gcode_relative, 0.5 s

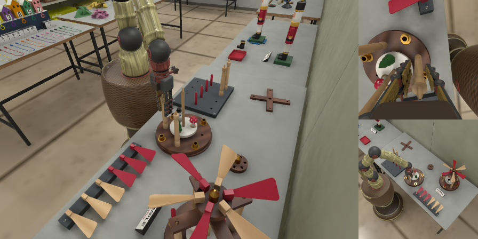R 374 -230 127, -1 1 -100, -98 19 1, 36. Base. Camera 814 -846 726, -38 65 -66, 87 48 -3

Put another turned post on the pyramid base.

G91 G1 X9.0 Y28.2 Z107.0 A-0.2 B0.0 C-1.7 S43.7
